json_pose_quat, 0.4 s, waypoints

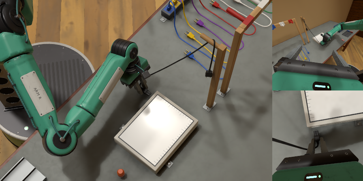R 483 -370 28, 21 -26 -94, -75 -66 1, 18. L 522 12 420, 5 -91 -41, -97 5 -24, 110. Camera 419 -1140 1525, 2 46 -89, 99 -15 -5
{"right": {"position": [0.483, -0.370, 0.028], "rotation": [0.074, 0.898, -0.407, 0.153], "gripper": 0.018}, "left": {"position": [0.522, 0.012, 0.420], "rotation": [0.318, 0.531, -0.651, 0.440], "gripper": 0.110}}

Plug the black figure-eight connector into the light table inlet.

{"right": {"position": [0.495, -0.385, 0.024], "rotation": [0.074, 0.898, -0.407, 0.154], "gripper": 0.000}, "left": {"rotation": [0.318, 0.530, -0.651, 0.440]}}
